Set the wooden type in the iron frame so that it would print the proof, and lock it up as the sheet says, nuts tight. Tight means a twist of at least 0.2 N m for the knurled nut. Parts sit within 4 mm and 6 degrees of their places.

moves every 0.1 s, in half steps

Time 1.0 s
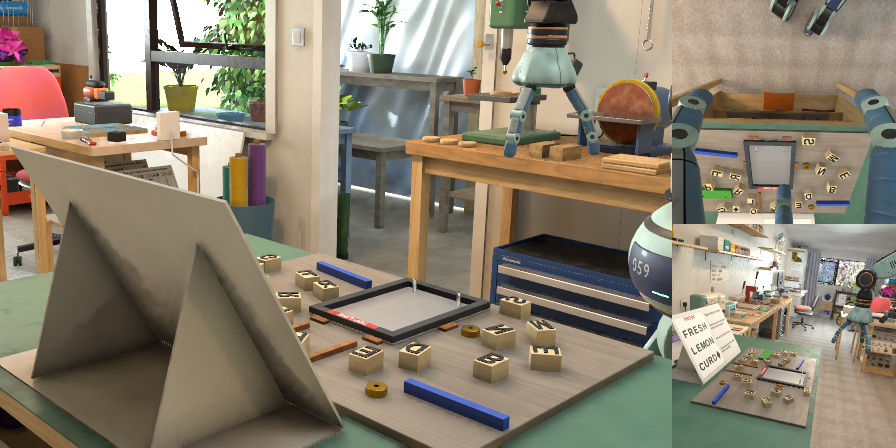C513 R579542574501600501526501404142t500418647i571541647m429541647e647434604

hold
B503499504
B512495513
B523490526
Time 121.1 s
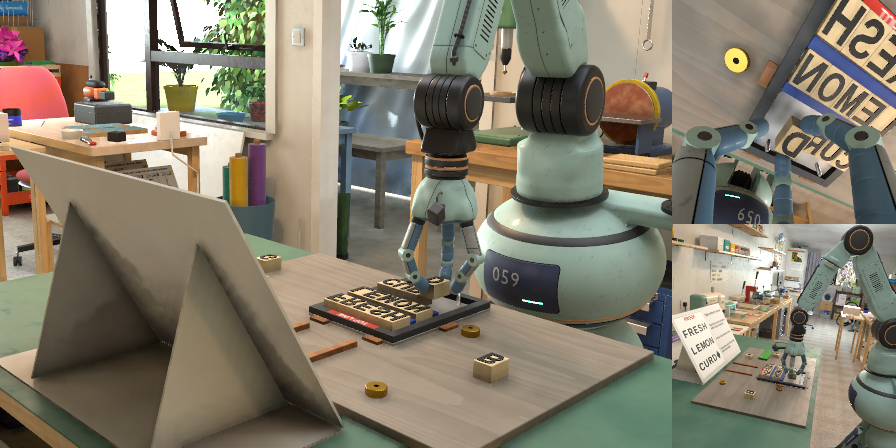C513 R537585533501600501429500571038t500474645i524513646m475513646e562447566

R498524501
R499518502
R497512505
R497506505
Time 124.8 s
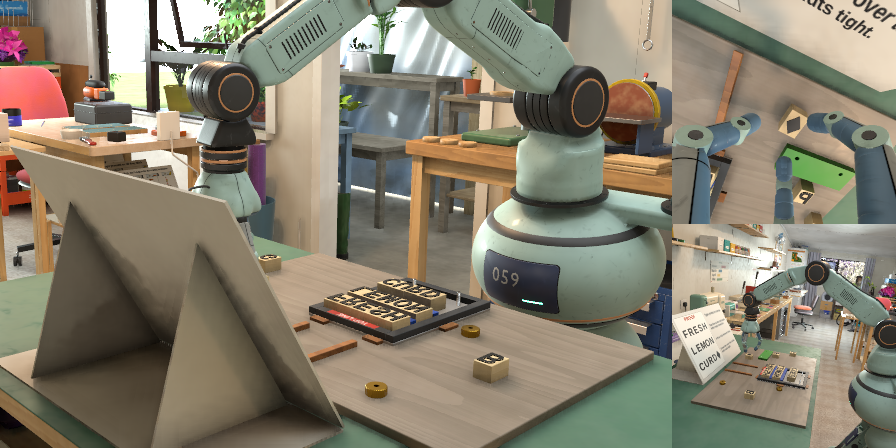C513 R463583519500600501439499579053t500466647i530517646m470517646e527479559

R498538501
R498540501
R500530500
R500520500t500505500i496498500m504498500
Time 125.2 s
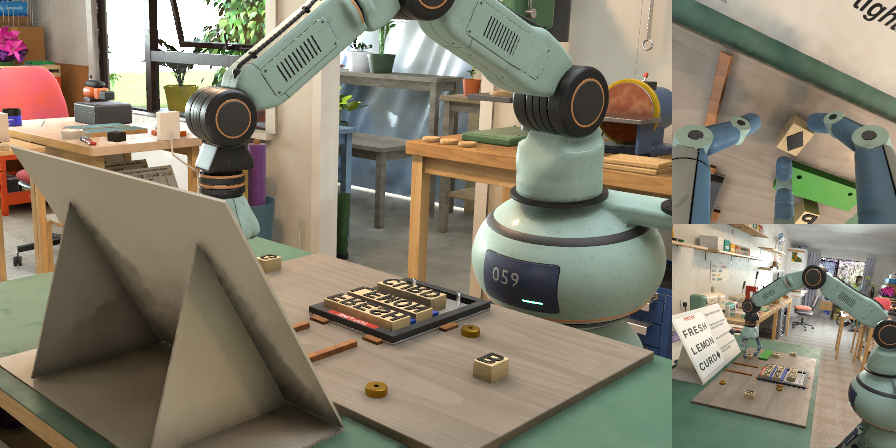C513 R462591519501600501439500580053t500466647i530517646m470517646e525483558

R500510500
Rt500505500m504498500
Rt500503500i497498500m504498500
Rt500503499i497498499m504498499
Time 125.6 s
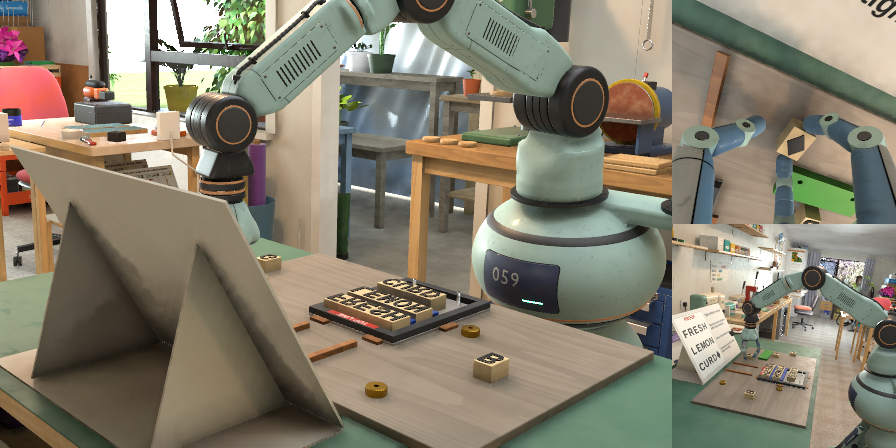C513 R462592519501600501439500579043t500471647i526515646m474515646e524484558

Rt500501500i498499500m502499500
R500498500t500503499i497498499m503498499
R500492500m503498499
R500484500t500503499i496498499m504498499
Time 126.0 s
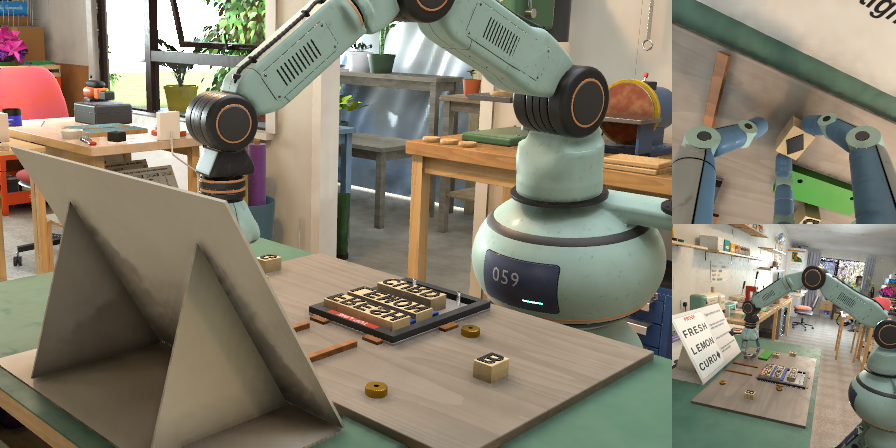C513 R462591519501600501439500579039t500474646i525513646m475514646e525483558

R500470500
R504458501t500501500
R519462503t500497502i499501501m500501501
R542472503500498500500t500497501
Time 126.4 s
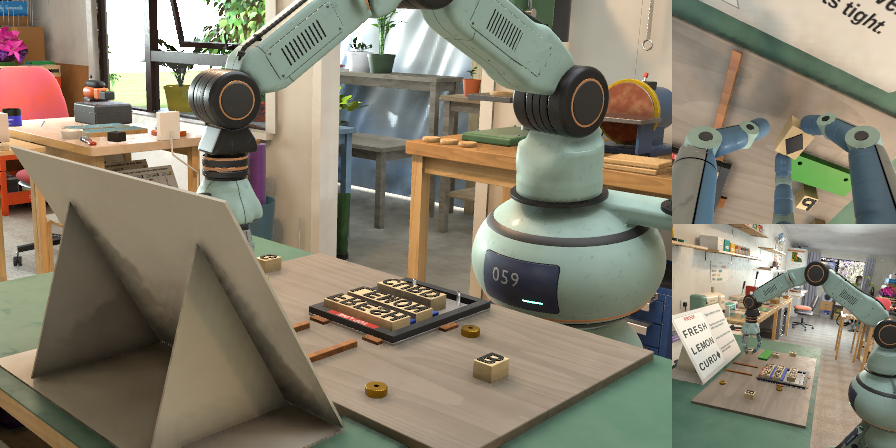C513 R464584519501600501439500580038t500475646i525513646m475513646e527478559

R578478506500496500500m501501500
R612480509500494500500i498501500
R625484512500494500500
R628490514
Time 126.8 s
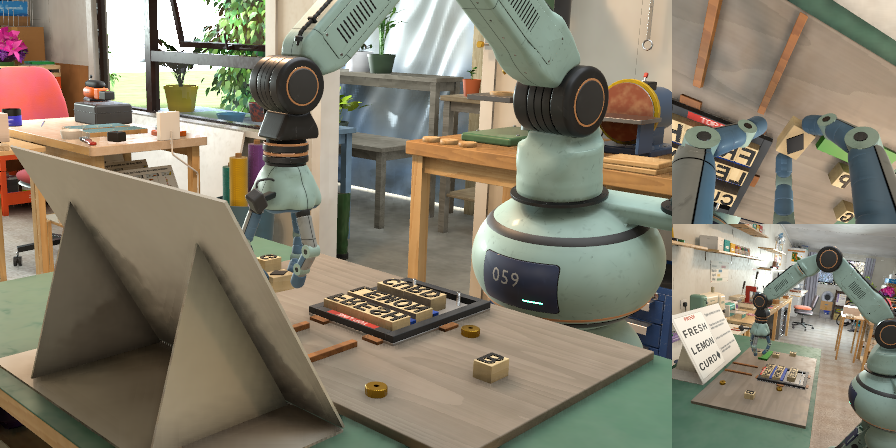C513 R482580521500600500437500577041t500472646i525514647m475514647e540462562

R625496512501496498500m502500499
R627498512501494498500i497499499
R627500512501494498500m503499499
R627502512499494498500
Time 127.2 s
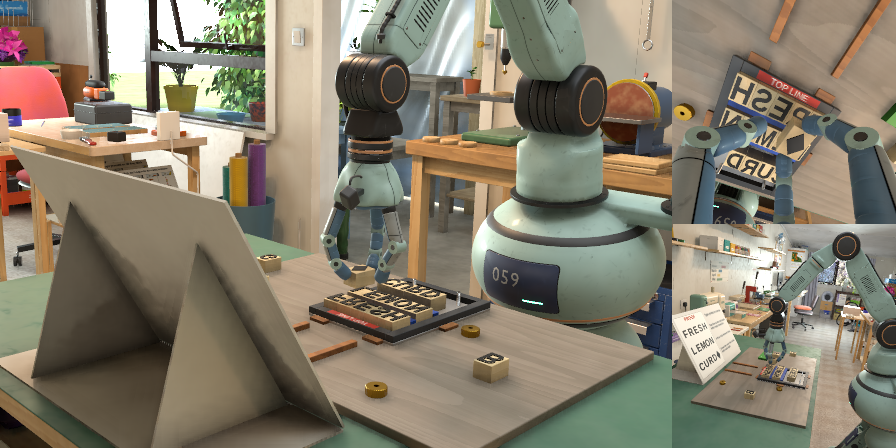C513 R514579525500600500433500575041t500472646i525514647m475514647e555451565

R627508512499494498500
R619514512501496498500
R591518509501496498500i497499499m503499500
R557520505
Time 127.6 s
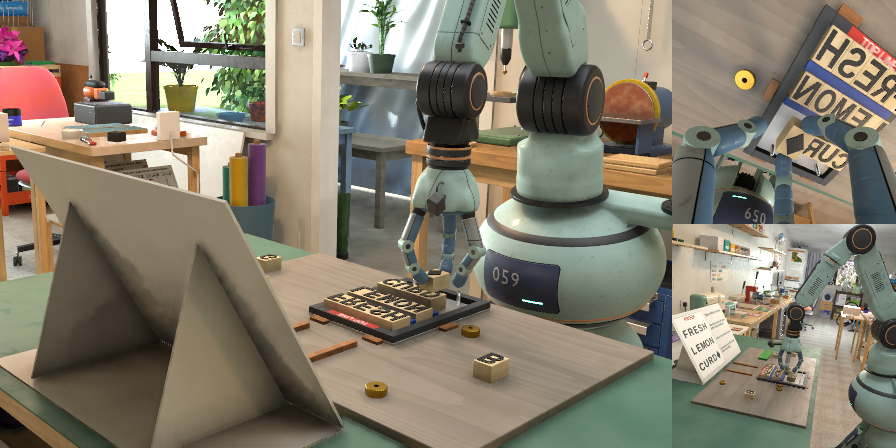C513 R537581528500600501431499572040t500472646i525514647m475514647e565446567

R528512503499498498500m504499499
Rm504499499
R500500500i496499499
Rm504500499
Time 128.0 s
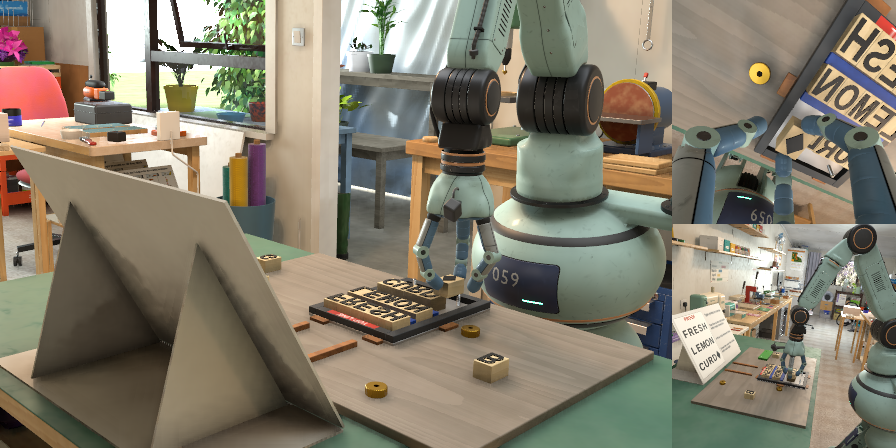C513 R542583529501600500430500571040t500472646i525514647m476514647e565446566

R499502498
R500514500500498500500
R501526502500496500500
R499524502
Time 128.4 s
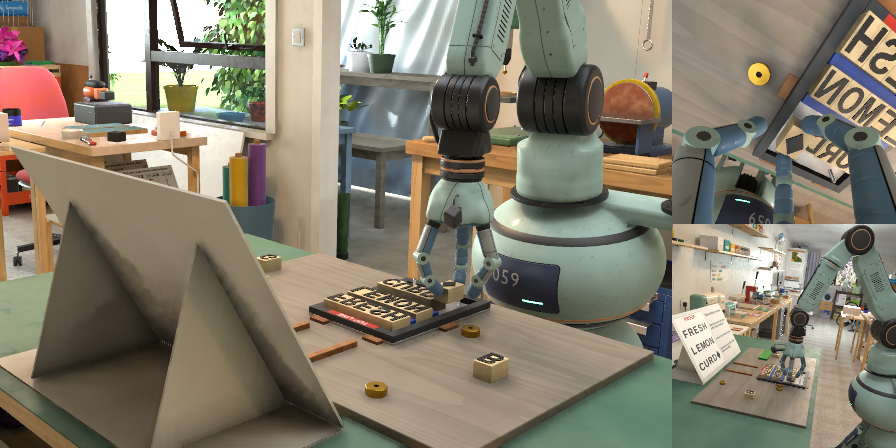C513 R542585529501600500429500571040t500472646i524514647m476514647e564447564

R497512503
R497506505
R497504505
R498508501i495499499
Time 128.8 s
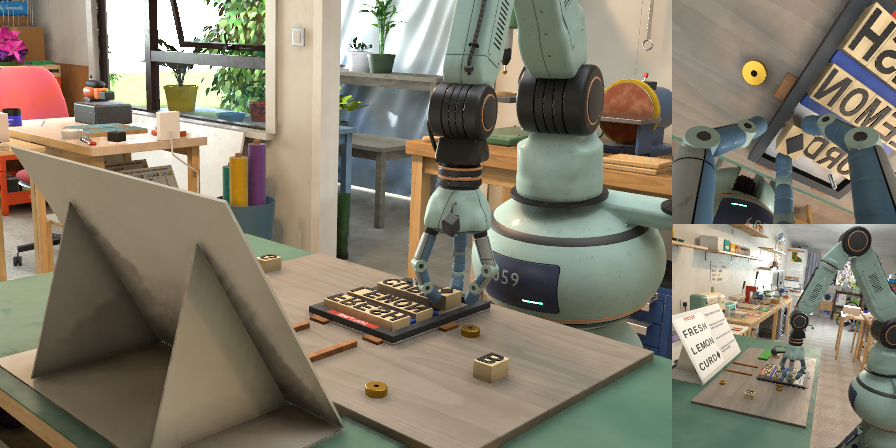C513 R541588530501600500429500570040t500472646i524514647m476514647e563448563

R499512498m505500499
R501512498
R502510499t500495500i500502499m500502499
R502508499m499502499
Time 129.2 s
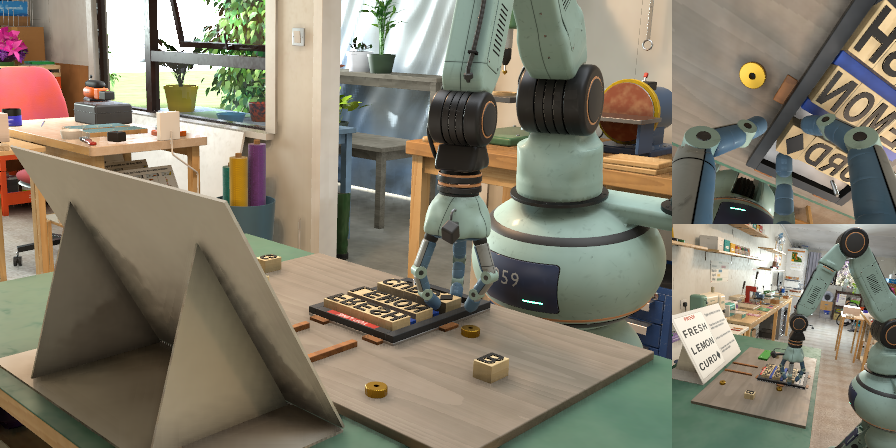C513 R541590529501600500429500570040t500472646i524514647m476514647e562450561

Ri501503499m499503499
Ri501502499m499502499
Ri502502500m499502500
Rm498500500
Ri502500501
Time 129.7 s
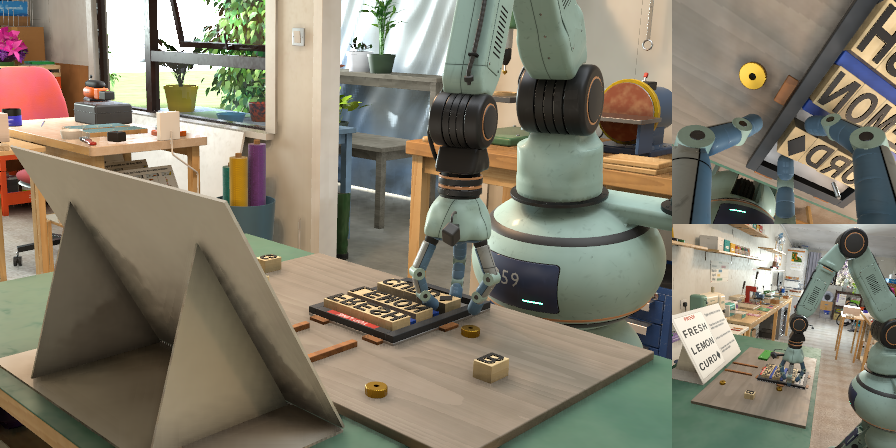C513 R542591529501600500429500570048t500467646i527517646m473517646e562450561

Rm498499501
R500494500
R500486500
R500472500
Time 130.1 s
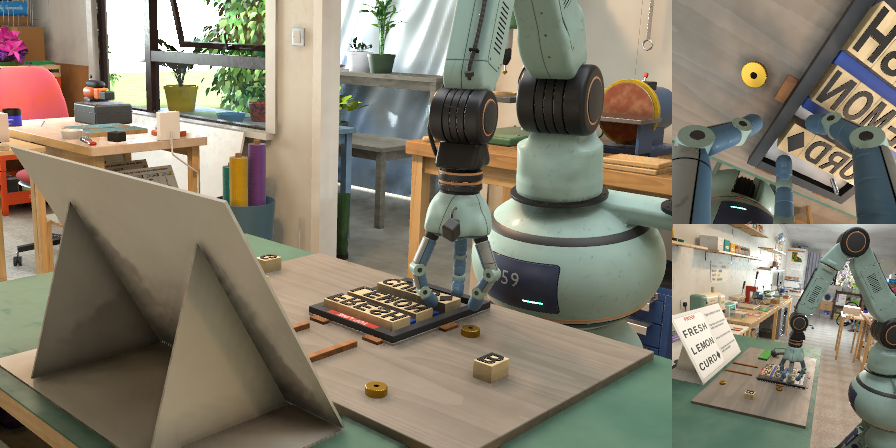C513 R542589529501600500429500570049t500467646i528517647m472516647e562449562

R498462501500502500500
R482466503498516499500
R458474507498530499500
R423480512497544497500
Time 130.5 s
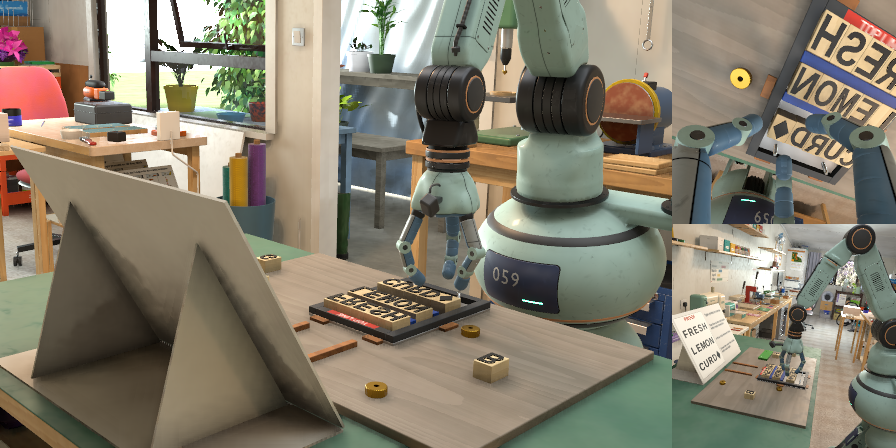C513 R537582530501600499438502578049t500467646i528517647m472516647e564446567

R393482516495554497500
R379486520493558498500
R380490522493556498500
R380492522494556500500
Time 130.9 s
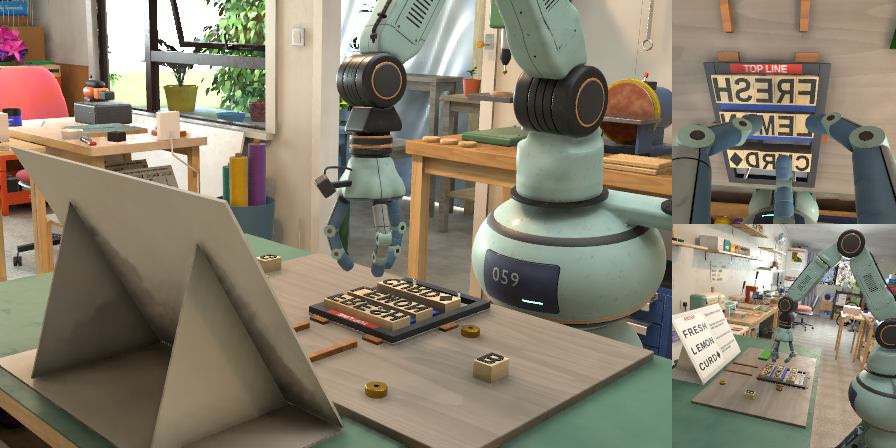C513 R512579533503600493476507597049t500467646i528517647m472516647e554449571

R381494519494556502500
R379496520492558502500
R379498520493558504500
R379502520493558504500
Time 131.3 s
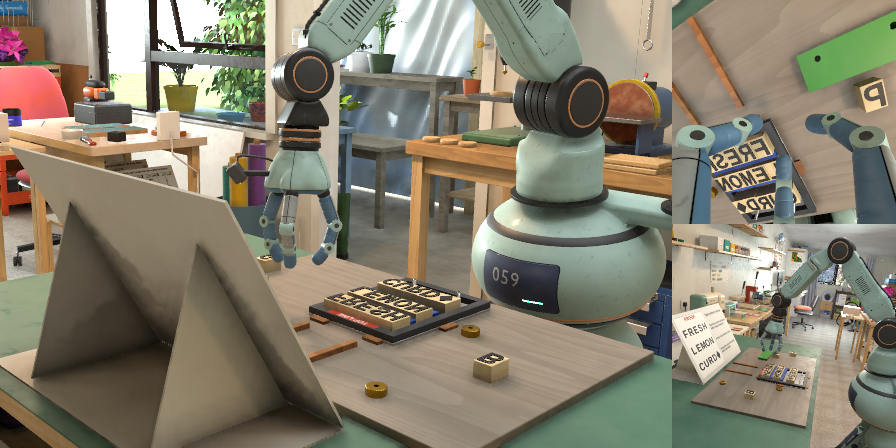C513 R486578536498599488519512598049t500467646i528517647m472516647e542455573

R379504520493558504500
R379508520493558506500
R389512517496554507500
R414516513496548507500
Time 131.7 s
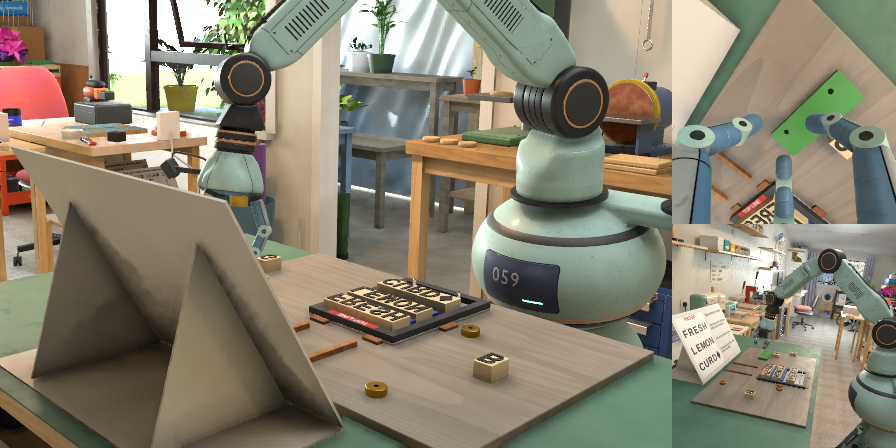C513 R459580540490599486558517580049t500467646i528517647m472516647e530465574

R446518506495538505500
R476510502499520504500
R494504500501506502500
hold
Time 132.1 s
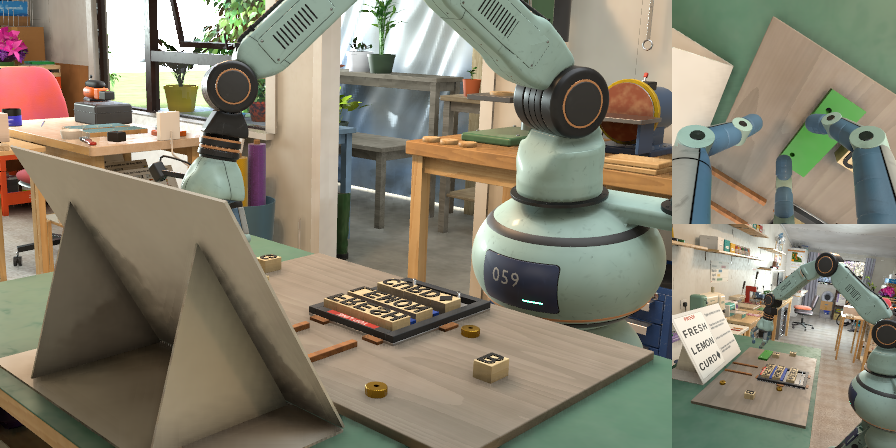C513 R452582541486598487571520568049t500467646i528517647m472516647e526469574

hold
Ri501500500
Rt500488502i511506502m490506502
Rt500460501i533519501m467519501
Rt500440492i552530492m448530492
Rt500439481i553531483m447531483
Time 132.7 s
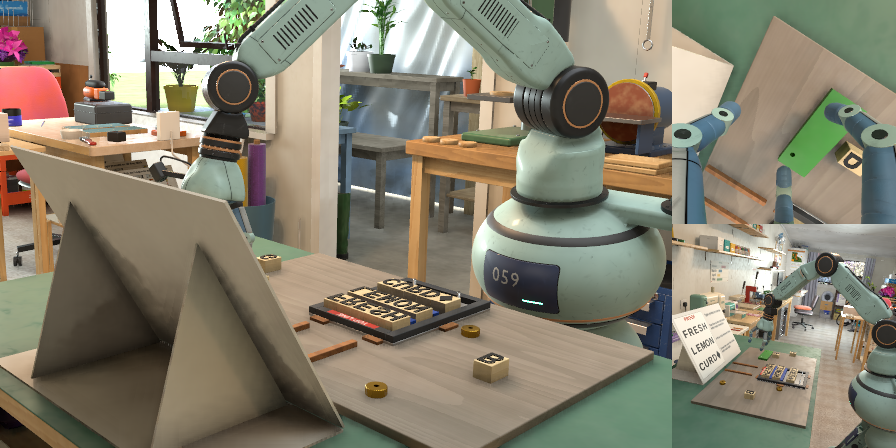C513 R452582541485598487570520568114t500432648i555532649m445532649e527469574

Rt500460480i540523479m460523479
Rt500480486
Rt500491493m490506492
Ri504502497
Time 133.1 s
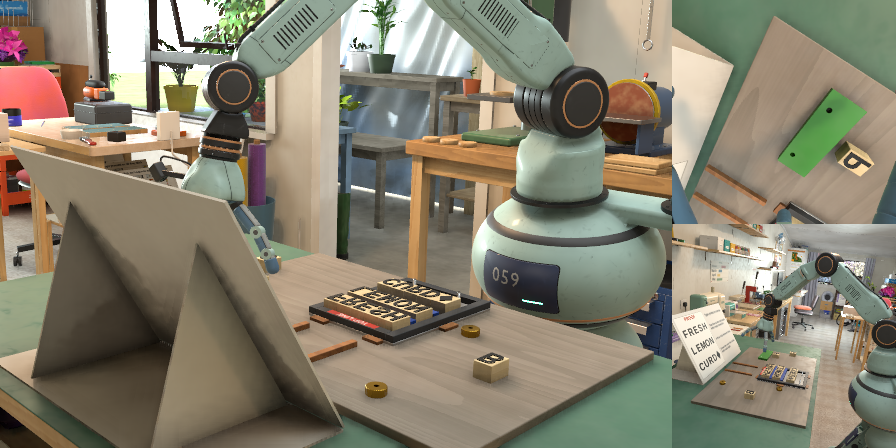C513 R452582541485598487570520568142t500395632i592553631m408553631e527469574

Rt500498497
Rt500506504i494496504m507496504
R502508501500502500500t500512510i489493509m511493509
R502516501i489493508m511493508
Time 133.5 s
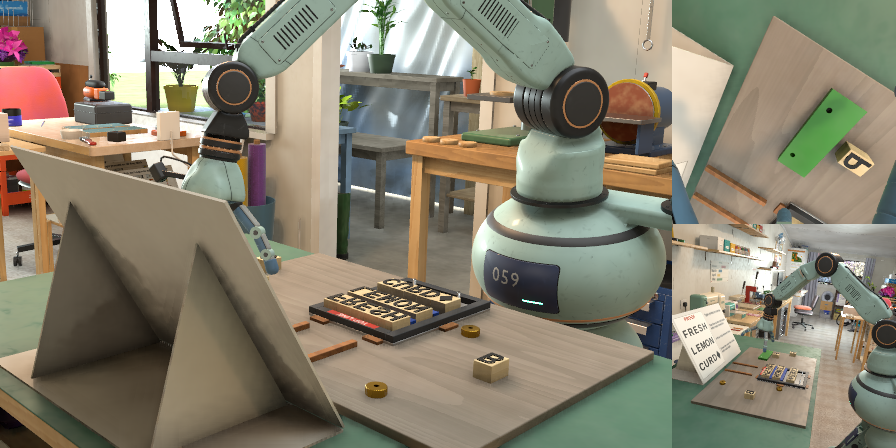C513 R452583541485598487571520568142t500396631i589551634m411552633e526469574

R502518501t500506504i498499501m503498502
R502520501t500506504i494497504m507496505
R502530501500502500500t500505503i496498502m504498503
R502536499t500503502
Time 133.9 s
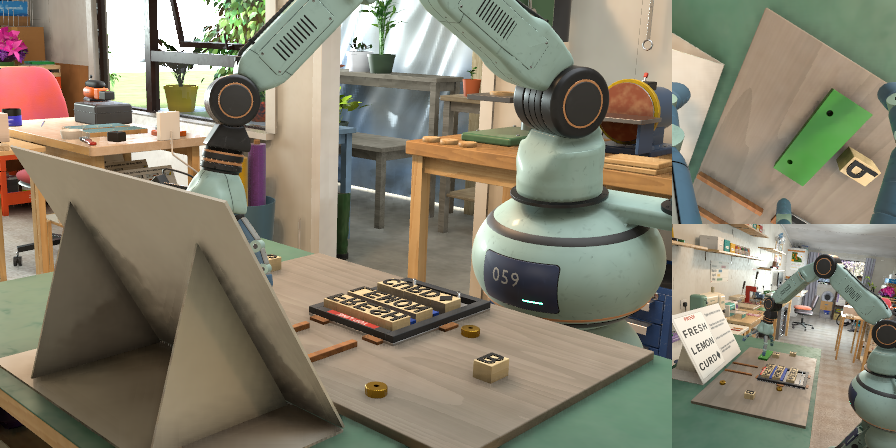C513 R453588541485598487571520567142t500405638i582547638m418547639e525471573

R502530499t500505503i492496505m507496504
R500520500t500501500i500501500m501499501
R500510500t500503502i497498502m505497503
Rt500507505i496497504m506497505
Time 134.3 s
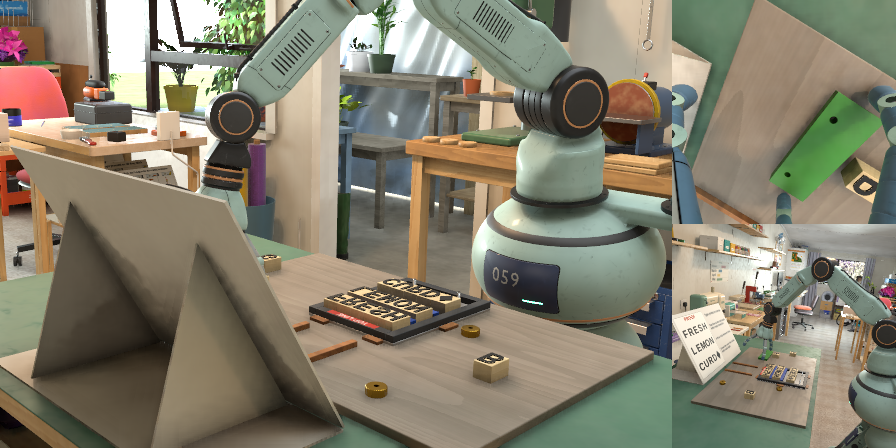C513 R453593541485598487572520567142t500408640i578546641m421545641e523474572

R500500500t500509506i493495506m508495506
Rt500510505i493496505m508496504
Rt500500499i499500501m502499501
Rt500502501i494497502m506497503
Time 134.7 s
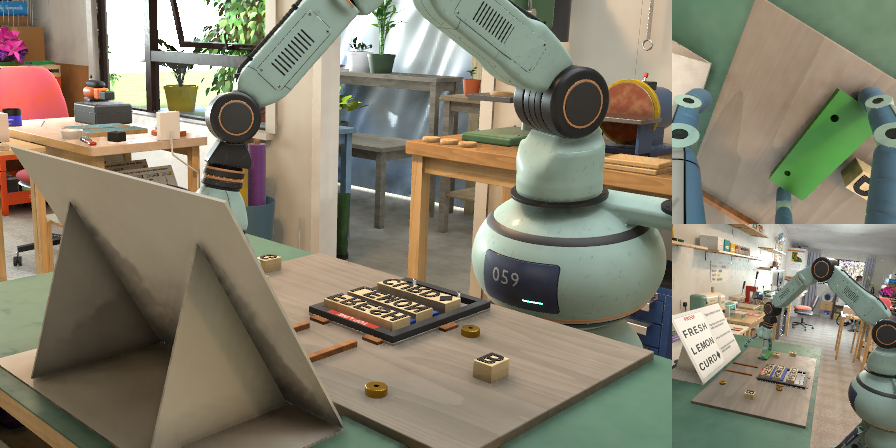C513 R453593541485598487572520567142t500418646i574542645m428541646e523474572

Rt500503501i492496503m508496503
Rt500506503i491495504m510495504
Rt500505502i491496504m510495504
Ri491497503
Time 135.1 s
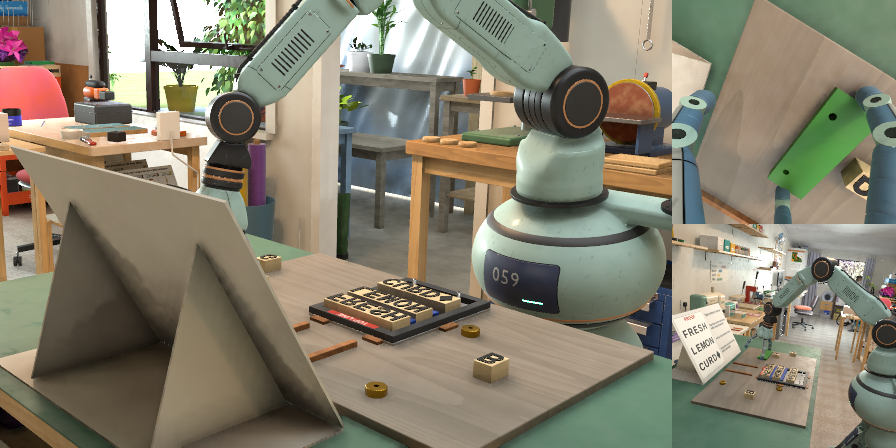C513 R453593541485598487572520567142t500421647i573540646m429539647e523474572

R500494500
R500484500
R500468500t500501500i491498503
R502456501498496501500
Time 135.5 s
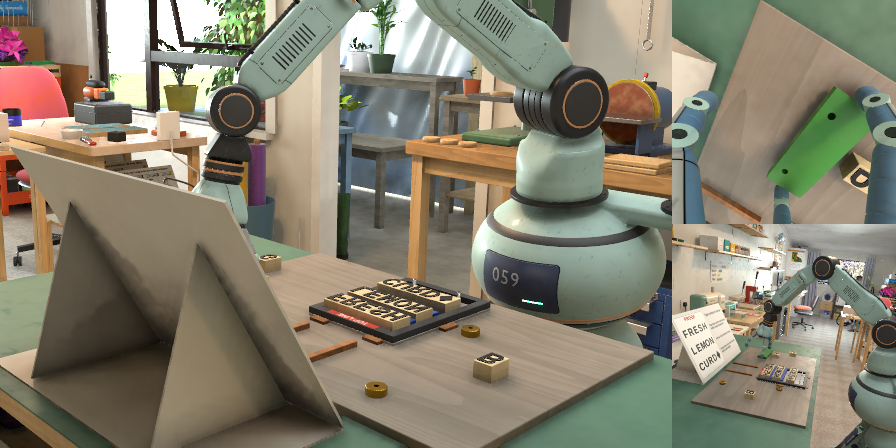C513 R453590541485598487572520567142t500422648i572538646m429537647e525472573

R519460503498470501500
R541472508498440501500t500497499i496501500m502503499
R574478513496414501500i495502501m503503499
R602480516494400502500m503503499
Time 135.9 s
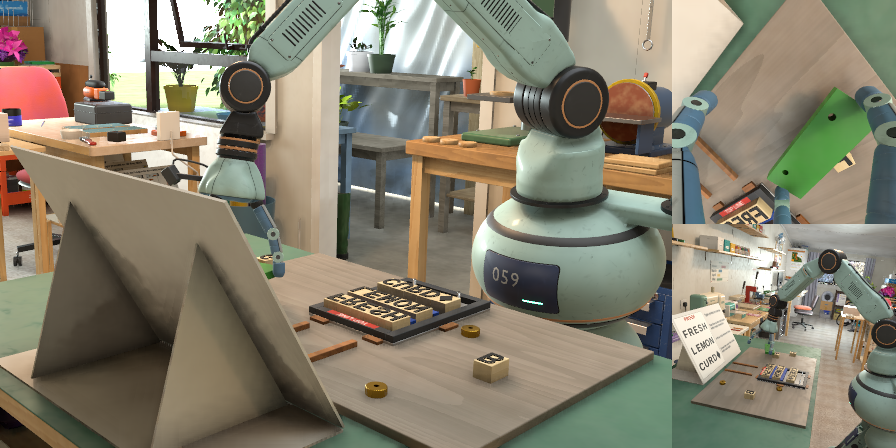C513 R462582543491598480539522589142t500421647i572540645m428539646e530464577

R618482516492390500500i494501502m505502501
R623488517491388498500
R624490516493384496500i493499502m506500502
R624492515495384495500i493499502m507499502
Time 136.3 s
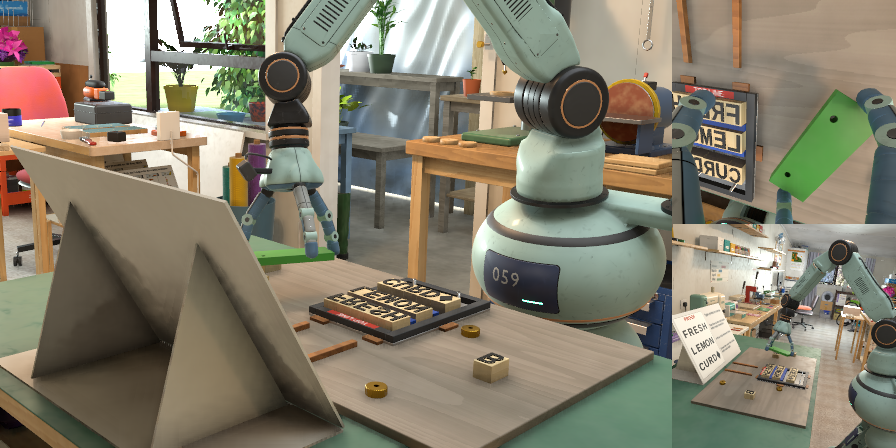C513 R489579547512596474460528587142t500420647i572541645m428542645e538455580

R626496514496382493500i492498502m508498502
R624498515497384490500m508498503
R626500514497384490500i491498503m509498503
R625500512499386490500i491498503m510497503
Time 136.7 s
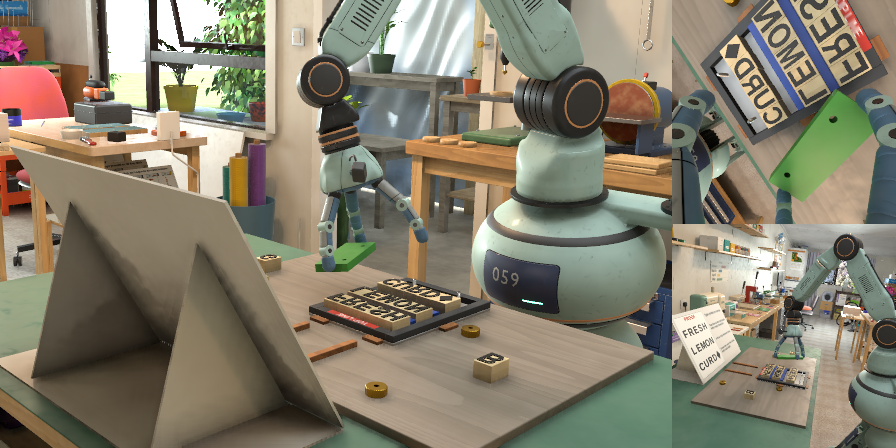C513 R517578551532594491409533524142t500420647i571541645m428542645e546450578

R627506512501384489500m510497504
R625510512504386491500i490498503m511497504
R598514509504402493500i489498504m511497504
R561516504504422493500i489497504m512497504
